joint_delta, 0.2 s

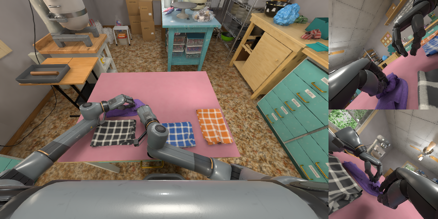R joints 13 18 -67 111 -38 -55 61, 451 121 183, 48 22 -85, 76 38 53, 6, tips 17 35 123, 25 58 125, 6 58 125, -14 59 121. L joints 4 54 -28 88 -35 39 76, 540 200 155, 34 -53 -78, -43 65 -63, 0, tips 16 -45 121, 24 -55 124, 6 -54 124, -13 -49 121. Torso joints 634. Base. Head 0 54. Camera 123 0 695, 58 0 -81, 0 -100 0

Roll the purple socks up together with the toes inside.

R500500500500500500500501t500500500i500499500m500500500r500500500 L497483502503502483495500t505473485i498519491m500509495r500500500 E500499
